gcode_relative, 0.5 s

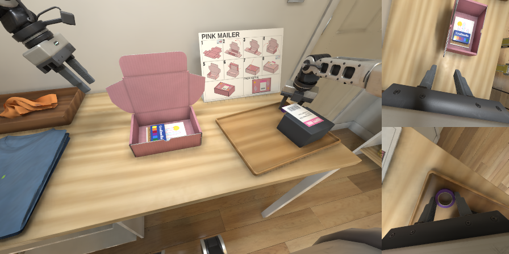R 526 -553 823, 10 -10 -99, -70 -71 0, 44. L 567 197 1013, 0 -37 -93, -100 0 0, 43. Base. Head -13 46. Camera 119 -18 1229, 68 -15 -72, -22 -98 0

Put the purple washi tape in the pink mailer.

T1 G91 G1 X0.1 Y0.0 Z34.9 A0.0 B0.0 C0.0 S33.8
